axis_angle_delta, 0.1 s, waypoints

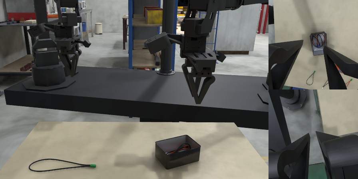R 308 -238 148, 3 -1 -100, 97 23 2, 13. L 435 127 148, -2 0 -100, 98 20 -1, 40. Camera 996 109 355, -92 -20 -33, -22 98 0

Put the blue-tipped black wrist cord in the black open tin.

right position: 0.0 0.1 0.0; rotation: 0.30 0.31 0.90 0.6; gripper: 1.3
left position: -0.1 0.1 0.0; rotation: 0.62 0.69 -0.37 0.4; gripper: 4.0
